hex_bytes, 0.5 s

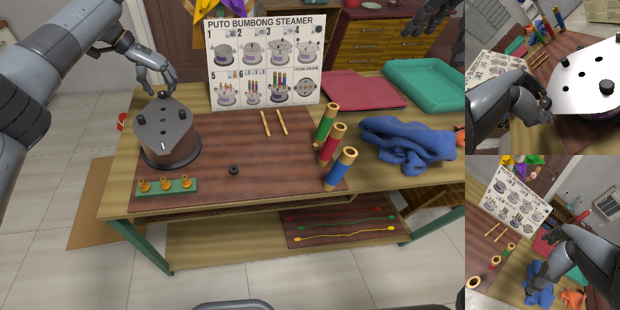R 353 164 391, 0 100 0, -6 0 100, 96, tips 17 -13 122, 29 106 123, 6 107 125, -18 107 121. L -220 379 565, 0 100 0, -100 0 -6, 37, tips 17 -20 124, 26 -73 124, 6 -74 125, -15 -74 121. Camera 1326, 0 77 64, 100 0 0

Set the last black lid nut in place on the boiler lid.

7FE7FE80080080080100080080080080080080080080080080080080095A6AF53D7FF7FE86D9A78008008008008008008008008008027F1801
